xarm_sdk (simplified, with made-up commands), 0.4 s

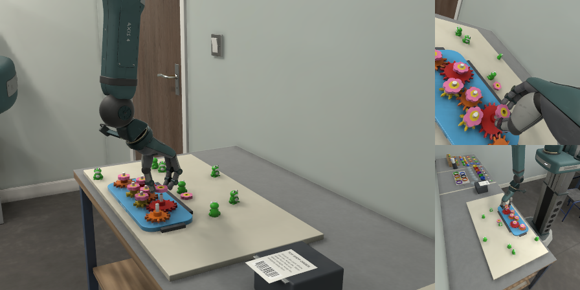R 455 152 87, 0 0 -100, 94 33 0, 28, tips 15 25 124, 24 68 125, 6 68 125. Base. Camera 212 -945 503, 32 91 -27, 94 -34 0
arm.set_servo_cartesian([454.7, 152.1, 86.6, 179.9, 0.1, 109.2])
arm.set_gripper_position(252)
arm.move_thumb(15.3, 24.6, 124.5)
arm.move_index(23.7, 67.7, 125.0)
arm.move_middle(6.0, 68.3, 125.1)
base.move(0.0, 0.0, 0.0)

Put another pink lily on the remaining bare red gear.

arm.set_servo_cartesian([454.7, 150.2, 85.9, 179.9, 0.0, 108.8])
arm.set_gripper_position(116)
arm.move_thumb(15.3, 32.0, 122.6)
arm.move_index(23.5, 64.7, 124.1)
arm.move_middle(5.9, 64.4, 123.4)
